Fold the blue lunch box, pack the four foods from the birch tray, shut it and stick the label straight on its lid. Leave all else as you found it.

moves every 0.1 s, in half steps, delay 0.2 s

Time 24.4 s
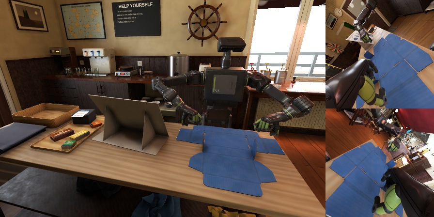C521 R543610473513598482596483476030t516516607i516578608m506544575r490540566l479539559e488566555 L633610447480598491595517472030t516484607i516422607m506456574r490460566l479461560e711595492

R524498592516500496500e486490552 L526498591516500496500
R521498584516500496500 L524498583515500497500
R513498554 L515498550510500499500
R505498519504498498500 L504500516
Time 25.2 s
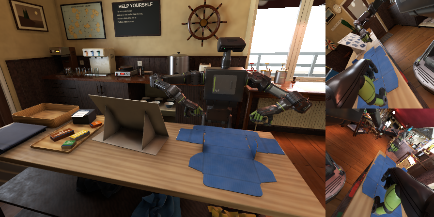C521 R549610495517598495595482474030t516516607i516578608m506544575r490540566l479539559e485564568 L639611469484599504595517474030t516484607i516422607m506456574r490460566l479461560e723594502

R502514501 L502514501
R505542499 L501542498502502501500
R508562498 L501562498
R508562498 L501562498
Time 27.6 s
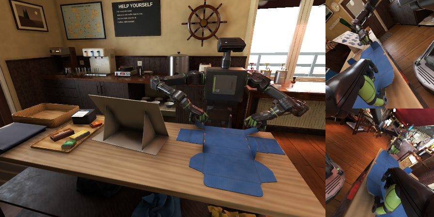C521 R557617492515599495595484473026t515520605i516578608m506544575r490540566l479539559e487566561 L633618470484599504595517474026t516480605i516422607m506456574r490460566l479461560e718599501

R466530511t499501499 L532532493t499499499
R479542509t501496502 L523540497t500504502e514500520
R498540503t502493503 L506540501t501507503
R509530500 L494530503
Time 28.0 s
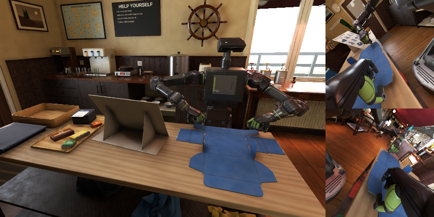C521 R552624493517599496595483473023t514523604i516578608m506544575r490540566l479539559e486568564 L638624469483598505595518474023t515477604i516422607m506456574r490460566l479461560e722599505

R518516497499500497500 L483516506501500503500
R527498493499500495500 L472500509501500505500t501502501
R532482493498500492500t500499500 L468486512502500508500
R526462494496500491500 L472464509502500508500
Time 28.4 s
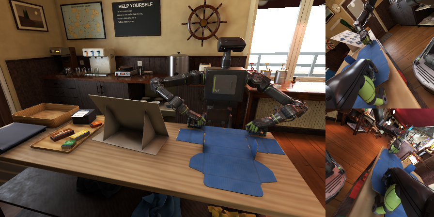C521 R556628492518598495595481474029t516517607i516578608m506544575r490540566l479539559e487570562 L634628470481598506595519474029t515483607i516422607m506456574r490460566l479461560e720601505

R524448495496500491500 L475446507503500511500
R529440494495500488500e500482491 L472438509502500513500
R537444491496500486500e502490488 L465444512503500515500
R545454489496500484500e504502484 L455454514504500516500
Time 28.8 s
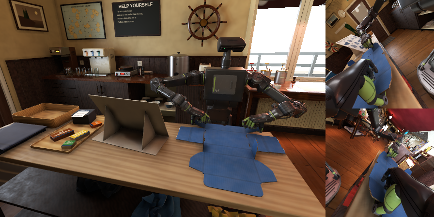C521 R562618490526596492593473474030t516516607i516578608m506544575r490540566l479539559e487569561 L628618471474596507593527474030t516484607i516422607m506456574r490460566l479461560e717602502

R553472489495500481500e507510479 L448470514505500519500t499500499
R558492487496500479500 L443492518506500522500t499499499
R558508487494500478500 L444510517506500522500
R553526489493502480500t499502499 L448528519505500519500
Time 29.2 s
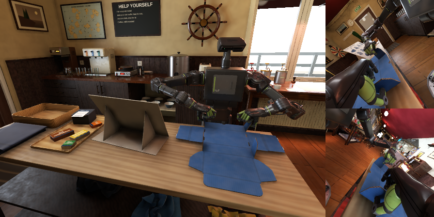C521 R573612487538592490589460476033t517514608i516578608m506544575r490540566l479539559e488571556 L617612474461592511588540475032t516486607i516422607m506456576r490460566l479461560e712605501

R542542492496502484500t499502499 L458542513504500516500
R531548495496500486500t499501500 L471546511504500514500
R519542495496500491500 L482542508501500510500
R510532499497500494500 L490534506501500507500
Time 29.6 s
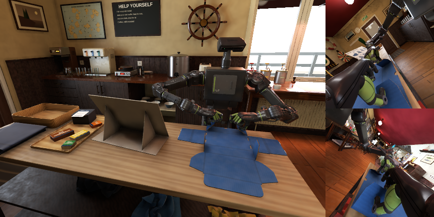C521 R584621485551585486582448477029t516517607i516578608m506544575r490540566l479539559e492580552 L606621477450585515582553477029t515483607i516422607m506456574r490460566l479461560e706614505

R499500502499500497500e500498500 L502504501499500502500
R488462505502500504500 L513470498500500496500
R479428504502500508500t501499500 L520432493501500494500
R474412508502500508500 L526412494499500493500t501501500
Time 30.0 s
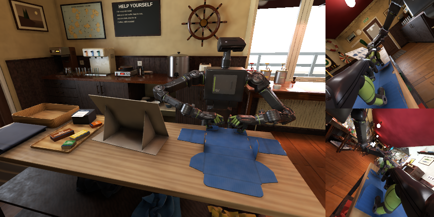C521 R582617485550586486582448477029t515517607i516578608m506544575r490540566l479539559e492580552 L608618477450586514582552477029t515483607i516422607m506456574r490460566l479461560e706614505

R468420512502500508500 L534420492496500491500
R453438510502500513500 L547438486495500488500
R435458509504500516500e487460527 L563458474496500486500
R420476507506500517500e488466530 L575474465496500484500
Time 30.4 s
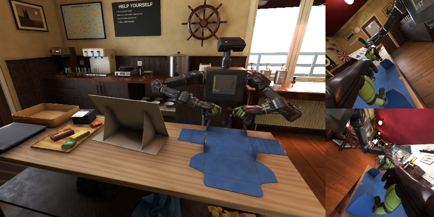C521 R573602487542590487587456476030t516516607i516578608m506544575r490540566l479539559e488570556 L616603474457590512586544476029t516483607i516422607m506456574r490460566l479461560e710605499

R412488505506500517500 L578486460495500481500e532456496
R409494501505500519500 L578494457495500481500
R415506491505500519500 L569506447495500481500
R422524476506498517500 L554524434496502484500
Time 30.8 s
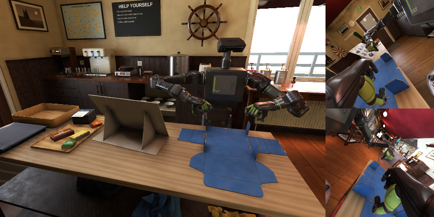C521 R553600487530595491591469474030t516516607i516578608m506544575r490540566l479539559e486564563 L634601464470595508591531475029t516483607i516422607m506456574r490460566l479461560e717596498

R426532465504498516500 L543530425496502484500
R428536461504500516500 L542534423496500484500
R430534462504500516500 L543534425496500484500
R429534464503500515500 L542534427495500485500
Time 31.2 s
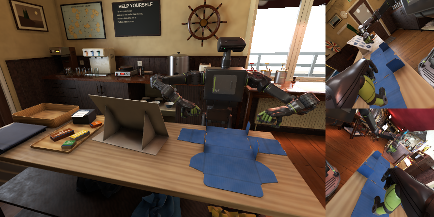C521 R539607481520598495594479474030t516516607i516578608m506544575r490540566l479539559e487564559 L643607450480598506594521473029t516483607i516422607m506456574r490460566l479461560e713593493

R443526474502500513500 L533526443495500488500
R474512490 L515510474
L504500498
hold
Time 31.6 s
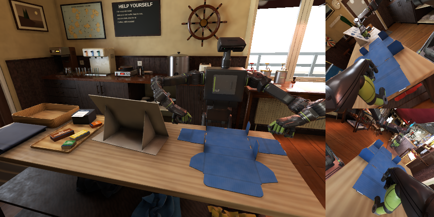C521 R527613475512599497596487473030t516516607i516578608m506544575r490540566l479539559e489566554 L649613437488599504595513473029t516483607i516422607m506456574r490460566l479461560e709590489

hold
R502526501 L506526497498500499500
R502552504499502502500 L512554491
R502560504 L514562492498500499500
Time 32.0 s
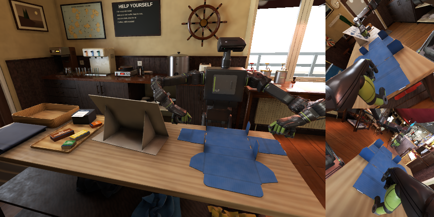C521 R527614475512599497596488473030t516516607i516578608m506544575r490540566l479539559e489566554 L650615437488599504595512473029t516483607i516422607m506456574r490460566l479461560e709591489

R502552504500502500500 L509554496
R502544504e503512495 L504544500
R503534502 L499532502
R512516500 L491518504
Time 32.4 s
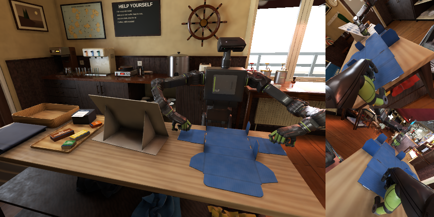C521 R527627476511599497595488472030t516516607i516578608m506544575r490540566l479539559e489570554 L652627436489599503595512473029t516483607i516422607m506456574r490460566l479461560e709595491

R520506498 L480504507
R526506494 L474500508
R526506494 L477500508
R520506498t501500500 L483500506
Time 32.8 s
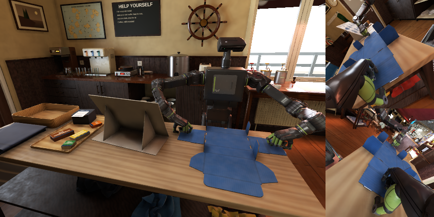C521 R530628475511599496595489472030t515516607i516578608m506544575r490540566l479539559e490571553 L649629437489599503596512473030t516484607i516423607m506456574r490460566l479461560e707597491

hold
Li499499501
Lt499496499
R508506502t500503499 L490500506
R508496502 L487490506t499495499
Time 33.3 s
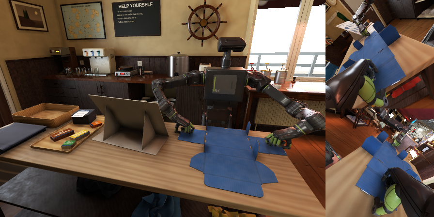C521 R532628474510599496595489472032t516514607i516578608m506544575r490540566l479539559e490571552 L648629437489599503596511473032t516487608i516422607m506456574r490460566l479461560e707597491

R511482501 L484478507t499494498
R514466499t500504499 L482462508e500486491
R519454499 L479452509t499493496
R529452498e502478488 L472452512t499492496i500500499
R536454493t499507497 L465458512
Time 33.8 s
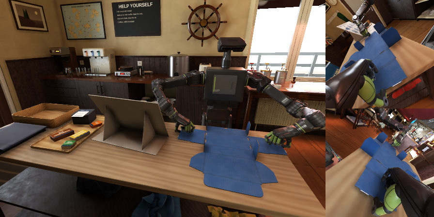C521 R532624474510599497595489471033t517513609i516578608m506544575r490540566l479539559e490569552 L647624437489599503596511473033t516487609i516422608m506456574r490460566l479461560e708594490

R544462491t499508496 L457464515t499493497
R548472488t498508496 L455474514
R537484491 L466486511
R524488495t498504498 L481490505t499499499
